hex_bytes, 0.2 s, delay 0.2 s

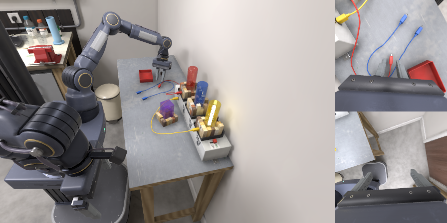R -144 461 201, 14 99 1, 3 0 -100, 110. L -23 694 1012, -12 94 -32, -93 1 37, 28. Base. Camera 754, 3 70 72, 100 -4 0

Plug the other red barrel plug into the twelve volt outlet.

8008008008008008000007C18038C87DD7F4815BF3800800800
